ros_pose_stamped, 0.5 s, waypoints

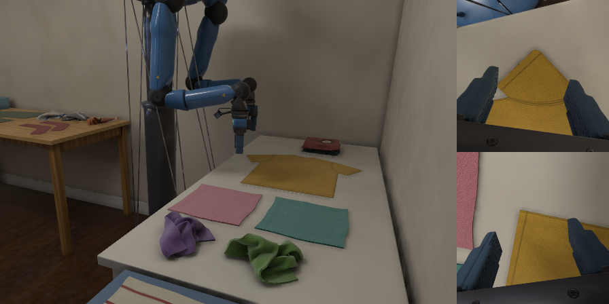R 346 -158 942, 0 0 -100, -39 92 0, 77. L 271 194 941, 0 0 -100, 39 92 0, 76. Base. Camera 751 -1348 1287, -34 90 -28, 93 36 2
right_pose: {position: {x: 0.3465, y: -0.1578, z: 0.9420}, orientation: {x: -0.198, y: 0.980, z: 0.000, w: 0.000}}
right_gripper: {position: 0.0770}
left_pose: {position: {x: 0.2715, y: 0.1935, z: 0.9414}, orientation: {x: 0.201, y: 0.979, z: 0.000, w: 0.001}}
left_gripper: {position: 0.0765}
base: {forward: 0.0000, left: 0.0000, turn_left: 0.000}

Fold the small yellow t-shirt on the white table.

right_pose: {position: {x: 0.3616, y: -0.1582, z: 0.9054}, orientation: {x: -0.377, y: 0.926, z: 0.000, w: -0.001}}
right_gripper: {position: 0.0640}
left_pose: {position: {x: 0.2818, y: 0.1949, z: 0.9048}, orientation: {x: 0.381, y: 0.925, z: 0.000, w: 0.000}}
left_gripper: {position: 0.0635}
base: {forward: -0.0001, left: 0.0000, turn_left: 0.000}
